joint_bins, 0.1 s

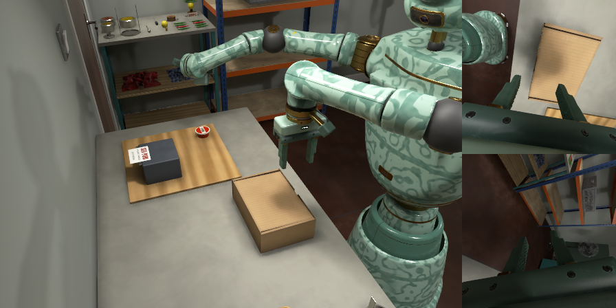R joints 110 47 -117 52 110 -143 82, 512 -635 1016, -43 -77 -47, -23 -41 88, 39. L joints 122 16 -99 87 -104 107 -59, 505 37 1038, 1 0 -100, 100 -7 1, 61. Torso joints 261. Base. Camera 903 652 1575, -28 -76 -58, -93 37 -4

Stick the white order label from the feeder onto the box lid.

129 129 128 130 129 127 130 91 128 128 128 129 128 128 129 142 128 130 129 130
